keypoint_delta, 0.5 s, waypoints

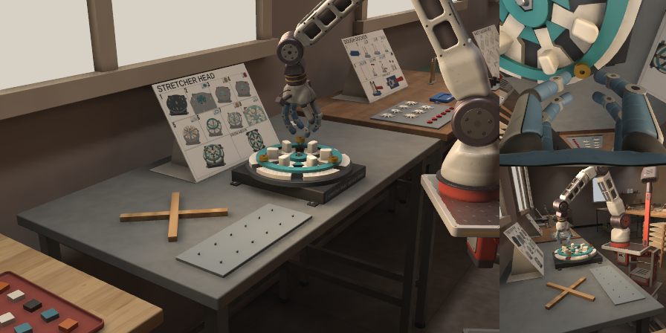R 151 468 1621, 16 97 17, -73 0 69, 33, tips 19 -24 147, 18 24 146, -18 23 146, -18 -24 146. Base. Camera 584, -1 34 94, 100 2 0

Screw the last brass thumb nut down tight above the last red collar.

R514500497454500565430499462t500500500i500500500m500500500r500500500 B500500500
